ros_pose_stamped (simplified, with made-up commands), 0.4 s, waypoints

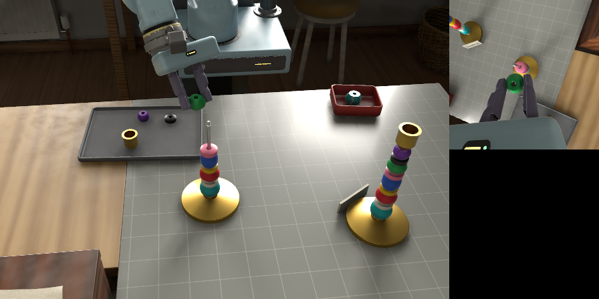R 692 -89 220, 54 29 -79, 46 -89 0, 29. Camera 1293 -91 656, -74 8 -67, 10 100 0
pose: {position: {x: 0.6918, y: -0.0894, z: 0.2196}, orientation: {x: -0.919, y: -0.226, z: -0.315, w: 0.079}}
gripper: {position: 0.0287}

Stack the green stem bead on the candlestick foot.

pose: {position: {x: 0.6971, y: -0.0860, z: 0.2238}, orientation: {x: -0.920, y: -0.223, z: -0.314, w: 0.079}}
gripper: {position: 0.0003}
